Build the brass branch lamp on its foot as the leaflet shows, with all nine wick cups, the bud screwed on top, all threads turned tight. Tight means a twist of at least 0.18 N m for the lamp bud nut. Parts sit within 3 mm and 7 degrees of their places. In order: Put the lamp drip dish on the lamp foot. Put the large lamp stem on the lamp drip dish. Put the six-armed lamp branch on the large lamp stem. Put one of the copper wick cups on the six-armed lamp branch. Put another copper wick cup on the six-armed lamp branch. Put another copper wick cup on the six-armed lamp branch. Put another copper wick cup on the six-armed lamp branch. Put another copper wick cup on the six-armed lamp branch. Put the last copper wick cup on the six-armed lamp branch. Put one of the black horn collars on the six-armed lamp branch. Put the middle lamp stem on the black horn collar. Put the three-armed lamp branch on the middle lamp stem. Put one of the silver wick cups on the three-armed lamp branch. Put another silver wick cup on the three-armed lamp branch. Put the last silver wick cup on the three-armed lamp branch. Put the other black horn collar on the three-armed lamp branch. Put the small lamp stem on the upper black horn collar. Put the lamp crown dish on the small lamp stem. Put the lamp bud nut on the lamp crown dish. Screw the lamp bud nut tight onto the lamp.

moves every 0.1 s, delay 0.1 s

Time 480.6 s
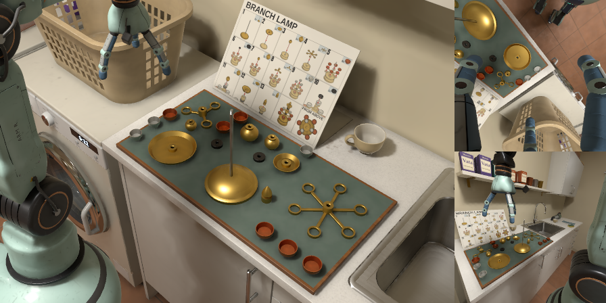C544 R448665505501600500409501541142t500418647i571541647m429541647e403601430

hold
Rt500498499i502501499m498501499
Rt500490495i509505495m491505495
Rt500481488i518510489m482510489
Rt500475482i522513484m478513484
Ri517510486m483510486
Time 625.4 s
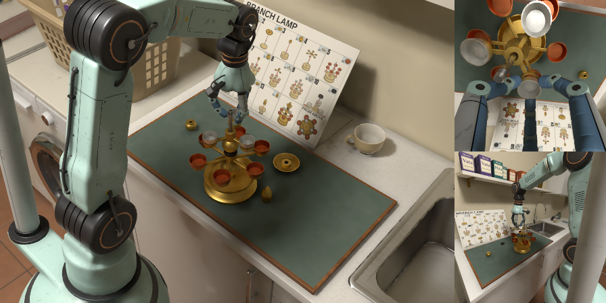C544 R506698496500600499459501591030t500476646i519511645m479512646e453605435

R500505500t500505498i494497497m507495497
R500502500t500502499i498499499m502498499
Rt500499500i501500500m499501500
R500501500t500497500i503501500m497502500
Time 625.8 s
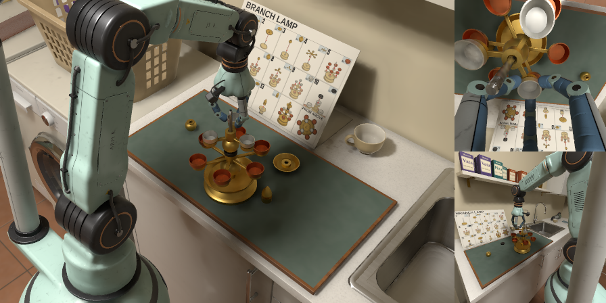C544 R506700496500600499459501591031t500476646i519511645m479513646e454605435

Rt500495500i504502500m496502500
Rt500491500i509505500m493503500
Rt500494501i507505501m495502501
Rt500496501
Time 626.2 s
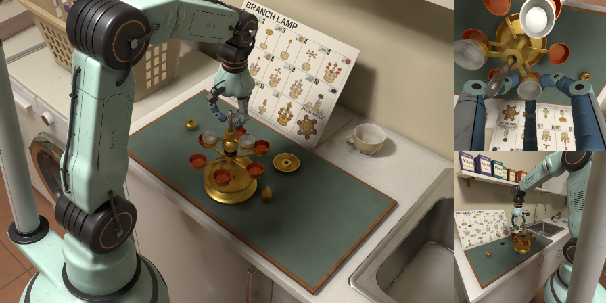C544 R506700496500600499459501591040t500471646i523513645m474515646e454605435

hold
hold
R500491500i501500500
R502482503t500501500i500499500m501500500
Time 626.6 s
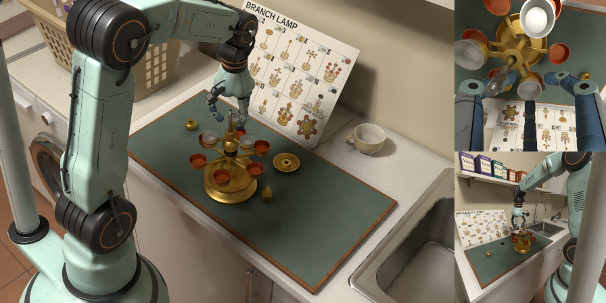C544 R506699496500600499459501591049t500467647i528516646m471516647e453605434

R510482515501503500500t500504499i495497499m506497499
R519488528500506500500t500501500i500500501m501500500
R525495537500507500500t500504499i496498499m505497499
R526502539500508500500t500499500i502501500m498501500
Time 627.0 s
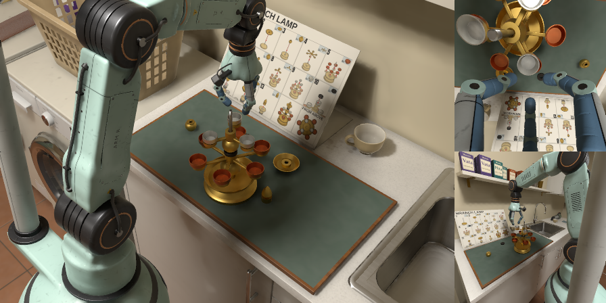C544 R511693505500600500464501593044t500469646i526515646m474515646e456606439

R522513537500508500500i501501500
R516525534500508500500t500498501
R507535526501508500500
R499542518501509499500
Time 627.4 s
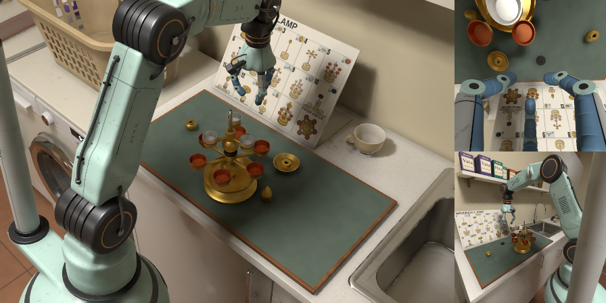C544 R520703521499600499478501597047t500468647i527516646m473516646e469617456

R494545512501509499500
R491546509501508500500
R491545508500508500500
R491542507500508500500
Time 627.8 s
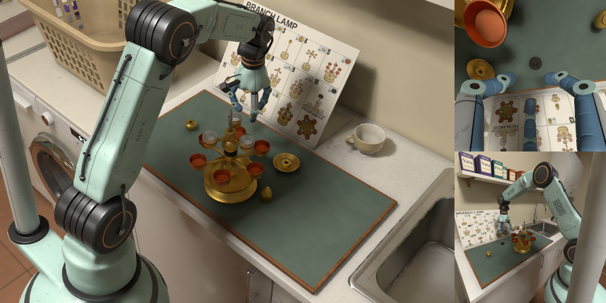C544 R517721526500600500489500599047t500468647i527516646m472516646e471620461

R493534506500506499500
R495524503500504499500
R497512502501502500500
hold
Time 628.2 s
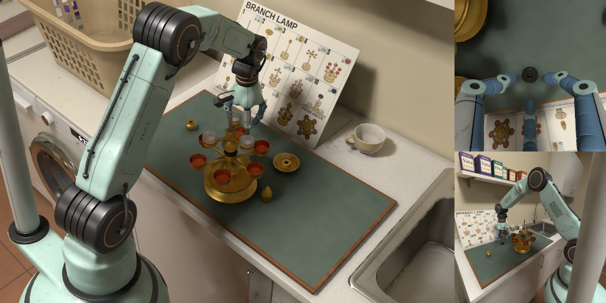C544 R515734528500600499497501600047t500468647i527516646m472516646e473625467

hold
hold
R500507500
R500515500
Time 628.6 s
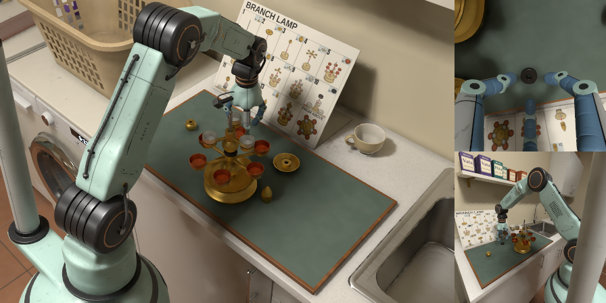C544 R514734528500600500497500600047t500468647i527516646m472516646e473625467

R500520500
R500520499
R500516500
R500510500
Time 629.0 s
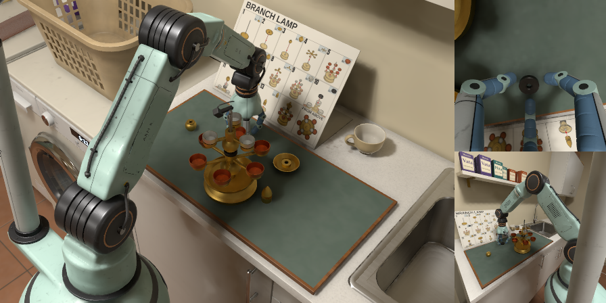C544 R514743528500600500497500600047t500468647i527516646m472516646e475628469

hold
hold
R500501500t500512500i490494500m510494500
hold
Rt500513499i490494500m510494500
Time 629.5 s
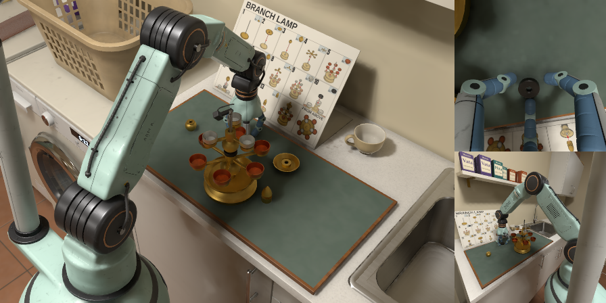C544 R514744528500600500497500600040t500471647i524514647m476514647e475629470

Rt500504499i496498499m503498499
Rt500506497i494496497m506496497
Ri493496496
Rt500508497i492496497m508496497
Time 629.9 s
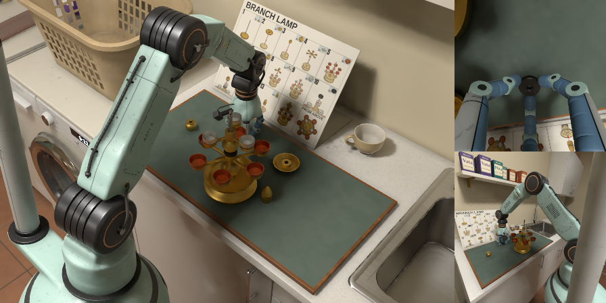C544 R514744528500600500497500600029t500476647i519511647m480511646e475629470

Ri493496497
hold
hold
R500500501
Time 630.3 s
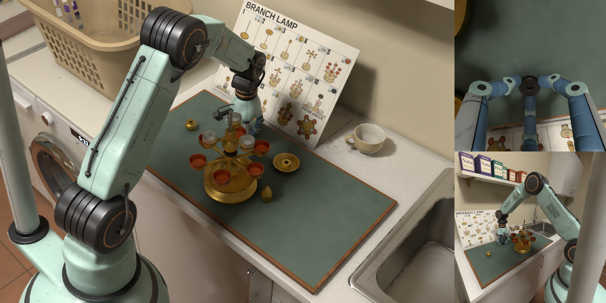C544 R514744528500600500497500600029t500477647i519511646m481511646e475630470

R500499501
R500494501
R500488500
R500482500
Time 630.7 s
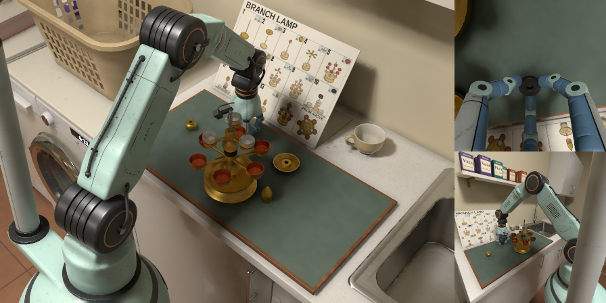C544 R514742528500600500497500600028t500477647i519511646m481512646e475628469

R500476500
R500469500500501500500
R500463500
R500458499499501500500
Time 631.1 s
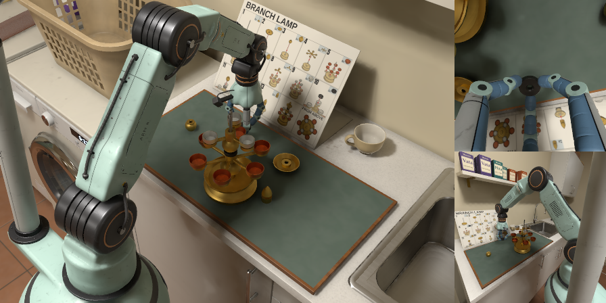C544 R514731528500600500498500600028t500477647i519511646m481512646e472625466

R500453498499502500500
R498450493i492497497m507494497
R496450486500501501500
R494453477500502501500
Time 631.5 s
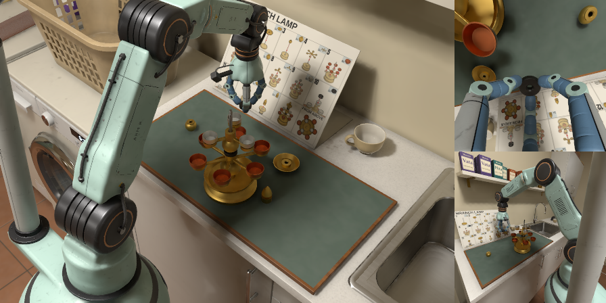C544 R513707525500600500500500600029t500477647i518512646m480511647e466616457

R492458470
R490463463499502500500
R489468460
R489470459500502500500
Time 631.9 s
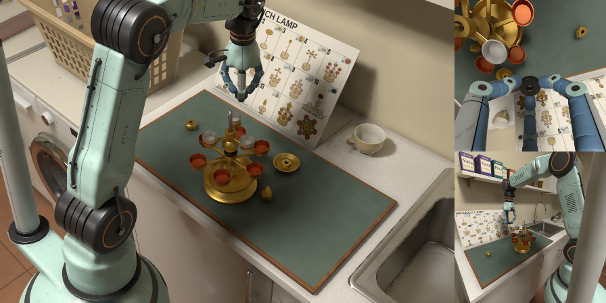C544 R510692512500600500503500600029t500477647i518512646m480511647e460609446

R489470459
R490472462499501500500
R491476466t500506498i493495497m508496497
R492480472499501501500
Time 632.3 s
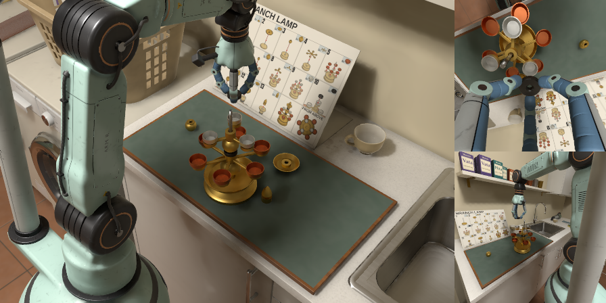C544 R505678493501600500505500600029t500477647i518512646m480511647e448602428

R494482476499502501500
R495486481
R496491487
R498495494
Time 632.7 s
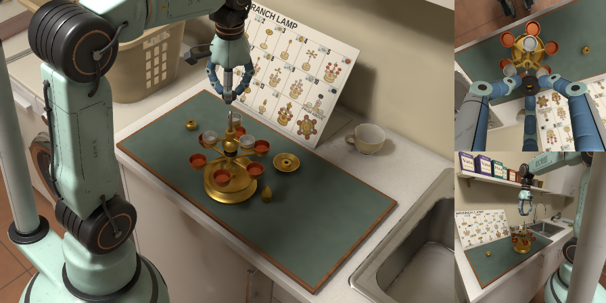C544 R502672484500600500507500600029t500477647i519511646m480512647e443601422

R500498498
hold
hold
R500505500
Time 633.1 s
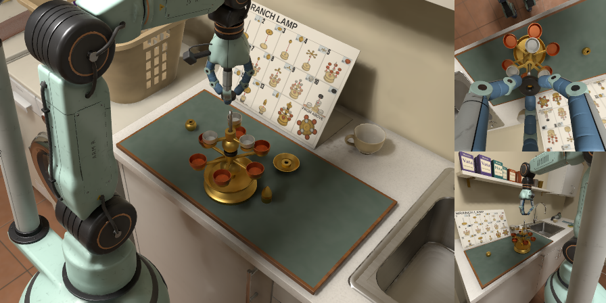C544 R502671483500600499507501600029t500477647i519511646m480512647e442601421

R501510500
R501513500501500499500
R501515500
R501514500
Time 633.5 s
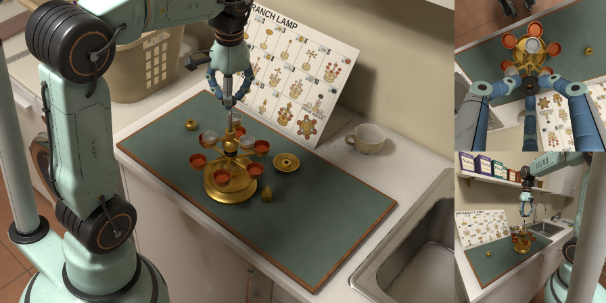C544 R503676483501600500507500600029t500477647i519511646m480512647e442601421

R501512500
R501509500
R500507500
R500505500
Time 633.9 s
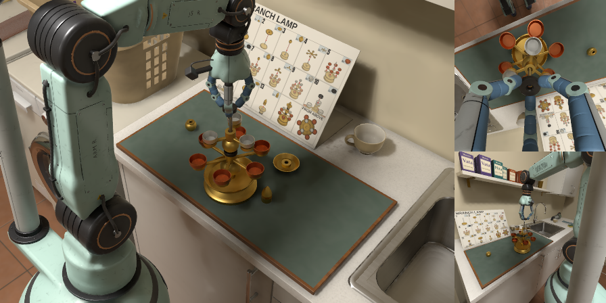C544 R503681483501600500507500600029t500477647i519511646m480512647e443601422

R500504500
R499504500
hold
hold
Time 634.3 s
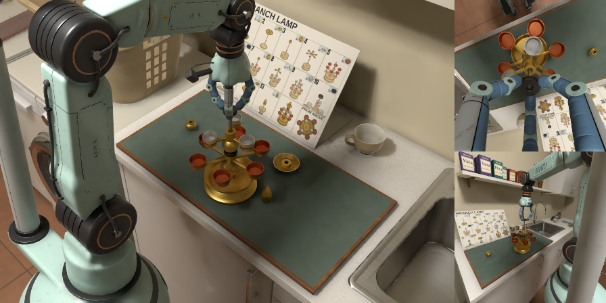C544 R503682484501600500507500600029t500477647i518511646m480512647e443601422

hold
R500505500
R500511500
R500518500m509495496
R500523500
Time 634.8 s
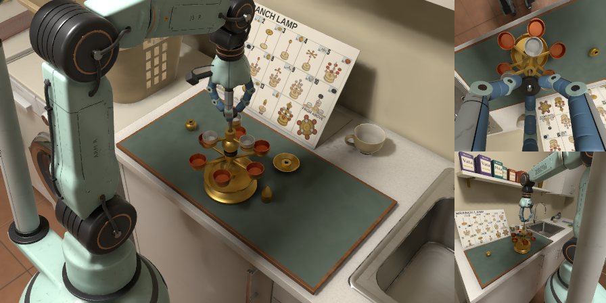C544 R503685484501600500507500600029t500477647i518511646m480512647e443602423

R499523499
R499520499
R499514500
R499508500t500504499i494497498m506496497
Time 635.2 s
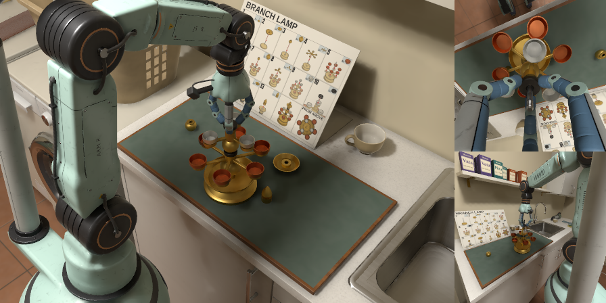C544 R503695484501600500506500600028t500477647i518511646m480512646e446602425

Rt500501499i498499499m502499499
R500501500t500499500i501500500m499500500
Rt500497500i503501500m498502500
Rt500495500i505502500m496502500
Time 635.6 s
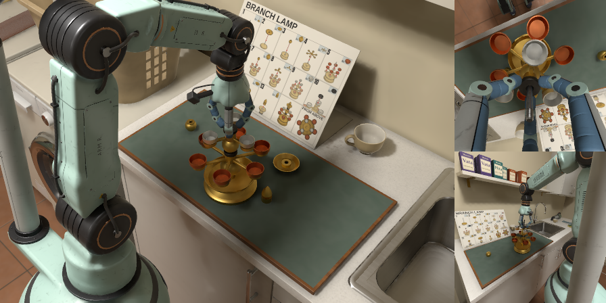C544 R503696484501600500506500600030t500477647i519512647m479512647e446602425

Rt500491500i508504500m493504500
Rt500494500m494503500
Rm497502500
hold
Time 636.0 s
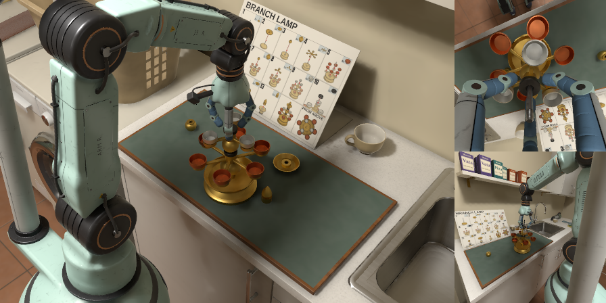C544 R503696484501600500506500600045t500469647i525515647m474515647e446602425

hold
hold
hold
R500489500
R499476500i499499500
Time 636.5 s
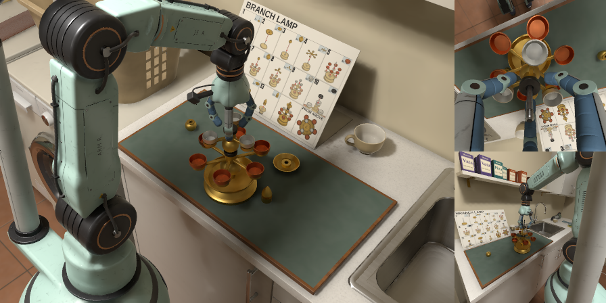C544 R503696484501600500506500600047t500468647i527516647m473516647e446602425

R497464500
R492459503t500501500
R477474510500497500500
R464497519500495500500
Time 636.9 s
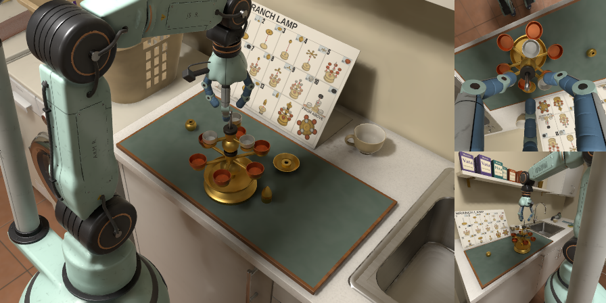C544 R500680485501600500506499600046t500469647i527515647m473516647e442601422

R466516527500494501500
R475528533500493501500
R483536536500494501500
R487538537500494500500
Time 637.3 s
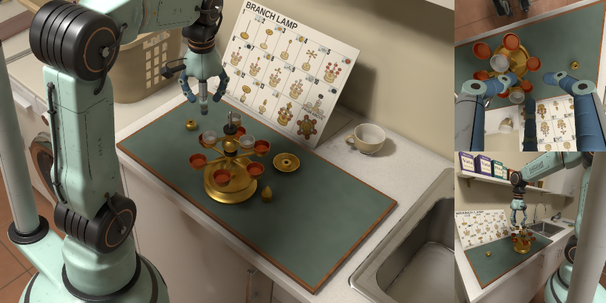C544 R486691499501600500496500600046t500469647i527515647m473516647e445602426

R489538537500494500500
R489537536501493501500
R490538536501493501500
R490538537501494500500
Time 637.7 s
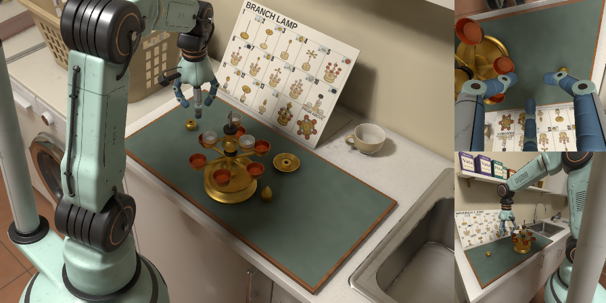C544 R481707515500600499486501599046t500469647i527515647m473516647e452606443

R490538537501494500500
R489538537501494500500
R490537536501494500500
R490536534501494500500
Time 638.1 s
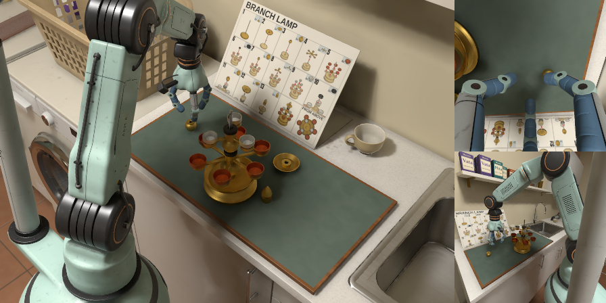C544 R477723531500600499477501597046t500469647i527515647m473516647e455615460

R492530528501495500500
R494521520500497500500
R497511510
R500504503501499500500
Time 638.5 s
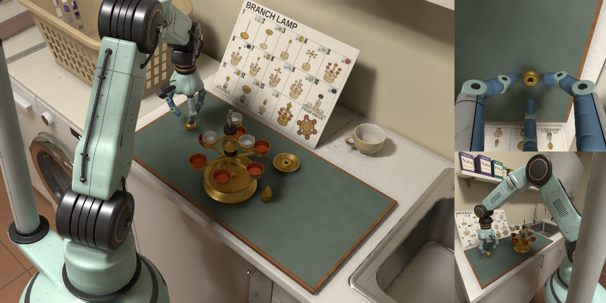C544 R474733540500600499472501596046t500469647i527515647m473516647e456622470

R501500500
hold
hold
hold
R500508500
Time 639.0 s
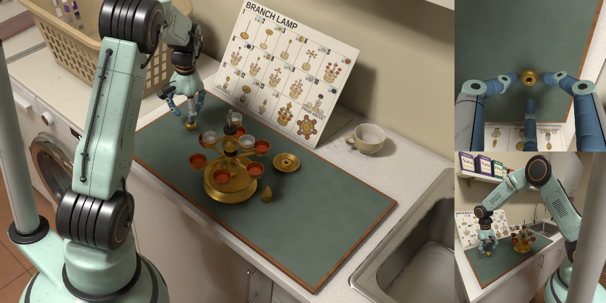C544 R474733540500600500471500596046t500469647i527515647m473516647e456621470

R500515500
R500519501
R500519501t500507500i495497500m505497500
R500515500t500513500i490494500m510494500
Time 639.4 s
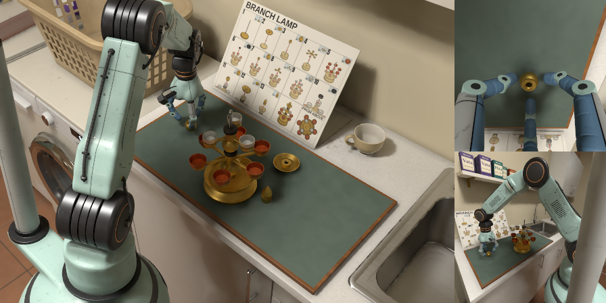C544 R474738541500600500471500596046t500469647i527515647m473516647e457624473

R500510499t500513500i489494500m510494500
R500505500t500503500i494496500m509494500
R500502500t500502498i499499498m504497497
Rt500505496i495497496m508495495
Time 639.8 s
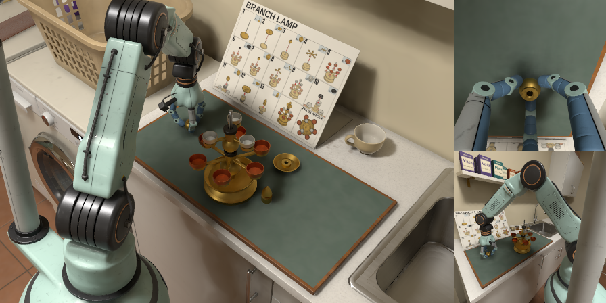C544 R474743541500600500471500596029t500478648i518511647m478513648e457625475

Rt500509495i492496495m510494493
R500499500i492497496m509493495
R500492500t500506498i494498498m507493497
R501482499t500504498i496499498m505494497
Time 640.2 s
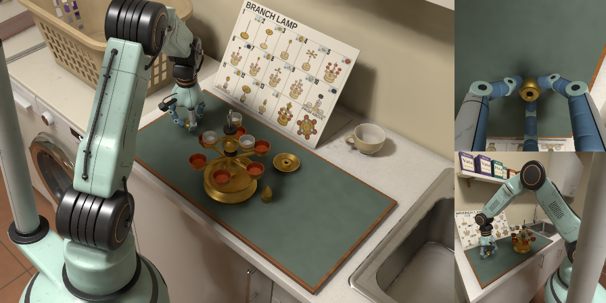C544 R474743541500600500471500596028t500479646i518510645m480513646e457626475

R504471491
R508463483t500505498m507494497
R512460476t500507498i495498498m508493497
R514460472t500508497i494497498m509493496
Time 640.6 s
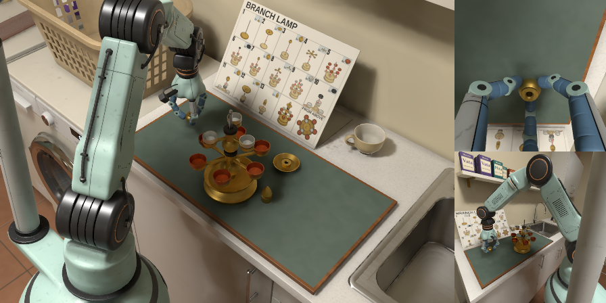C544 R477729535501600500471500596029t500478646i518510645m479513646e456617463

R515461470i493497497
R515461470m509492495
R515461470
R515461470499501500500
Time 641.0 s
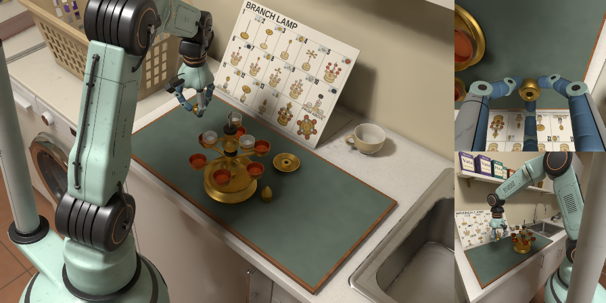C544 R483712522500600501471500596028t500478646i518510645m479513646e454609448

R515461471
R515461471
R515460471
R515460470
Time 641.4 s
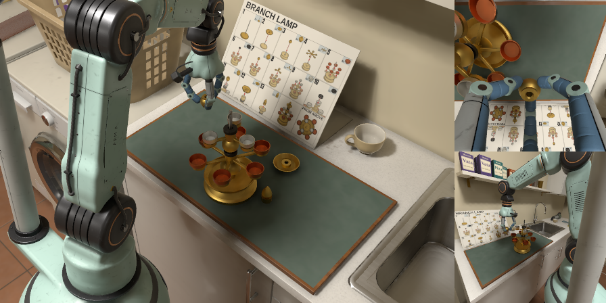C544 R490694509500600500472500596028t500478646i518510645m479513646e450604434

R515462470
R516464469
R518468467
R517475466
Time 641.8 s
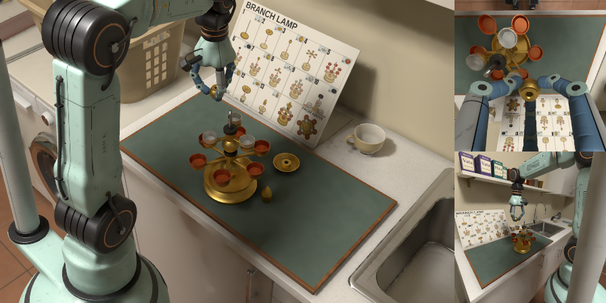C544 R497678495500600500472500596028t500478646i518510645m479513646e445602424

R514485472
R510494480i494498498m509491495
R506499490
hold
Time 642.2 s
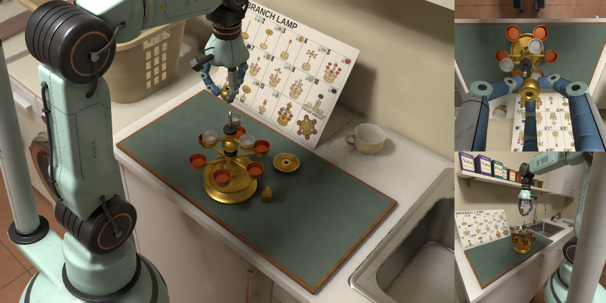C544 R502672484500600500472500596028t500478646i518510645m479513646e442601421

hold
hold
hold
R500506500500500499500
